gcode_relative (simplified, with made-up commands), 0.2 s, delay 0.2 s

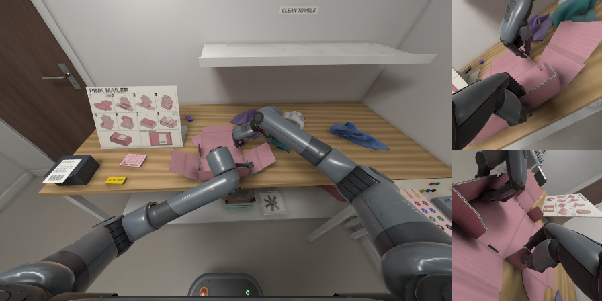R 669 -68 48, 28 1 -96, -2 100 1, 0, tips 17 41 123, 24 53 125, 6 45 64, -14 43 57. L 508 -14 27, -7 -11 -99, -99 -9 8, 0, tips 16 -36 122, 24 -49 123, 6 -49 124, -13 -49 121. Base. Head 0 46. Camera 130 0 563, 70 0 -72, 0 -100 0

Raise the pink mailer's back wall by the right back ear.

T1 G91 G1 X0.4 Y-0.4 Z0.5 A0.1 B0.5 C-0.3 S0.2
T2 G91 G1 X1.4 Y6.9 Z-3.4 A-0.1 B0.1 C-2.1 S0.0
